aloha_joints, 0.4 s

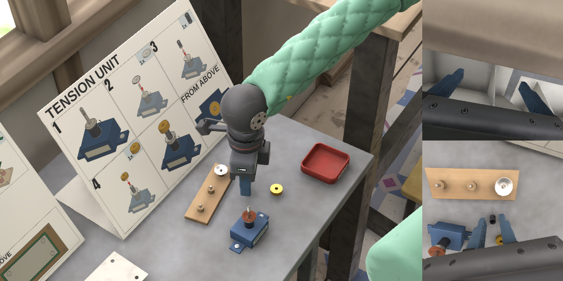R joints -49 125 51 136 -77 72 -135, 540 -233 26, 0 0 -100, 43 -90 0, 26. L joints 109 29 -95 75 104 -98 47, 913 139 196, 0 0 -100, 0 -100 0, 110. Torso joints 452. Camera 35 500 1096, 43 -54 -73, -81 -58 -5
[1.895, 0.508, -1.660, 1.316, 1.821, -1.704, 0.812, 1.00, -0.848, 2.181, 0.887, 2.365, -1.337, 1.256, -2.361, 0.24, 0.452]

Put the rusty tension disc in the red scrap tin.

[1.895, 0.509, -1.660, 1.316, 1.821, -1.704, 0.813, 1.00, -0.774, 2.173, 0.953, 2.343, -1.220, 1.338, -2.394, 0.24, 0.452]
